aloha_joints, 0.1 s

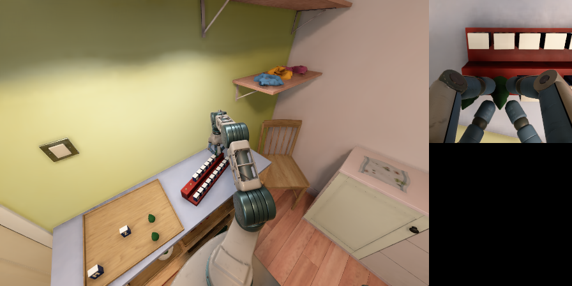R joints 70 -44 50 61 1 69 -89, 570 -379 918, 0 0 -100, 46 89 -1, 26, tips 0 -22 157, 23 0 157, 0 23 157, -23 0 157. Torso joints 596. Base. Camera 6 108 1580, 61 -50 -62, -64 -77 0
[1.218, -0.765, 0.876, 1.058, 0.015, 1.211, -1.556, 0.16, 0.000, -0.022, 0.157, 0.023, 0.000, 0.157, 0.000, 0.023, 0.157, -0.023, 0.000, 0.157, 0.596, 0.000, 0.000, 0.000]

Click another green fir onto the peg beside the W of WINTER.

[1.216, -0.763, 0.870, 1.056, 0.015, 1.218, -1.557, 0.18, 0.000, -0.023, 0.157, 0.023, 0.000, 0.157, 0.000, 0.024, 0.157, -0.023, 0.000, 0.157, 0.596, 0.000, 0.000, 0.000]
